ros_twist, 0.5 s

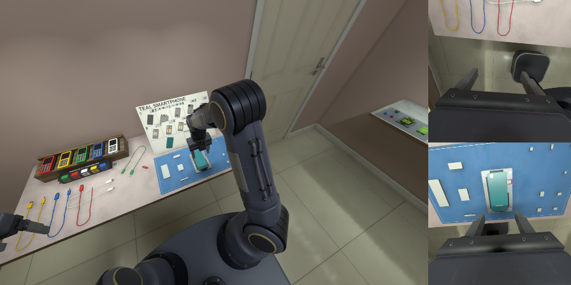R 473 -144 126, 0 0 -100, 1 -100 0, 68. L 323 469 226, 0 0 -100, 0 -100 0, 96. Base. Head -24 50. Camera 43 -30 736, 59 -26 -76, -40 -92 0

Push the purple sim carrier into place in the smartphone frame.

right_twist: {linear: {x: 0.035, y: -0.040, z: -0.029}, angular: {x: 0.00, y: 0.00, z: 1.10}}
right_gripper: {position: 0.028}
left_twist: {linear: {x: 0.001, y: 0.000, z: 0.000}, angular: {x: 0.00, y: 0.00, z: 0.00}}
left_gripper: {position: 0.096}
cmd_vel: {linear: {x: 0.000, y: 0.000}, angular: {z: 0.000}}
head: {pan: 0.00, tilt: 0.00}
